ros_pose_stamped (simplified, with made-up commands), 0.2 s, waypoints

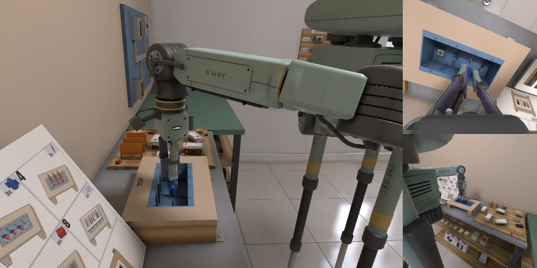R 639 38 108, 0 0 -100, -17 99 0, 9. Base. Camera 700 553 405, -23 -90 -37, -97 23 2
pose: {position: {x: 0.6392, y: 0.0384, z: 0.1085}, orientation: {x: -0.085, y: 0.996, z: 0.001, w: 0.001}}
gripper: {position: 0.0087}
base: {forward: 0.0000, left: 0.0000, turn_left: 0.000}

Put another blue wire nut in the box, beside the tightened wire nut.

pose: {position: {x: 0.6381, y: 0.0377, z: 0.0851}, orientation: {x: -0.085, y: 0.996, z: 0.000, w: 0.001}}
gripper: {position: 0.0066}
base: {forward: 0.0000, left: 0.0001, turn_left: 0.000}
